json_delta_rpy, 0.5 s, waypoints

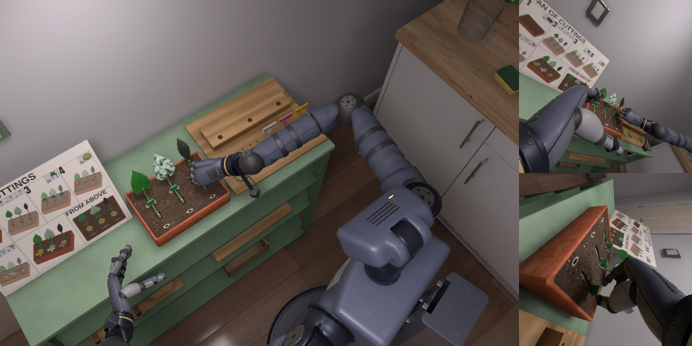R 658 -29 90, 71 -16 -69, 27 96 6, 11, tips 16 28 125, 15 64 126, 7 45 64, -10 42 57, -22 41 51. L 516 303 254, 1 -98 -19, -100 -2 6, 96, tips 15 12 123, 21 -106 124, 4 -106 125, -13 -107 122, -28 -104 102. Base. Camera 56 451 1480, 29 -38 -88, -78 -63 2

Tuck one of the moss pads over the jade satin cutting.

{"right": {"position": {"x": -16.4, "y": -15.6, "z": 11.7}, "rotation": {"roll": 11.0, "pitch": 4.2, "yaw": -12.2}, "grip": 0.39, "thumb": {"thumb_x": -1.0, "thumb_y": -17.5, "thumb_z": -0.5}, "index": {"index_x": -0.8, "index_y": 18.7, "index_z": -0.6}, "middle": {"middle_x": -1.1, "middle_y": -0.3, "middle_z": 8.2}, "ring": {"ring_x": 0.0, "ring_y": -2.2, "ring_z": 6.3}, "little": {"little_x": 1.0, "little_y": -2.0, "little_z": 4.1}}, "left": {"position": {"x": 0.2, "y": -0.3, "z": 0.1}}, "base": {"forward": -0.1, "left": 0.0, "turn_left": 0.0}}
